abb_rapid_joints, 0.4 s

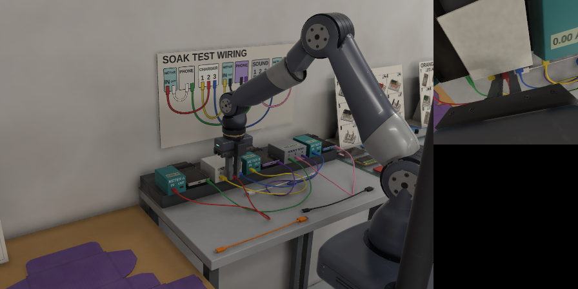R joints -16 45 78 0 58 16, 541 137 67, -1 0 -100, 0 -100 0, 15. Torso joints 524. Base. Camera -379 798 591, 78 -51 -35, -54 -84 1
MoveAbsJ [-15.8,44.8,78.1,0.2,57.5,15.9], vmax, fine, tool0;
g_MoveTo 15.1;
Set_torso [523.6];
Set_base [0.0,0.0,0.0];

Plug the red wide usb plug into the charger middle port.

MoveAbsJ [-15.5,45.7,76.2,0.1,57.9,15.7], vmax, fine, tool0;
g_MoveTo 0.4;
Set_base [-0.2,0.0,0.0];
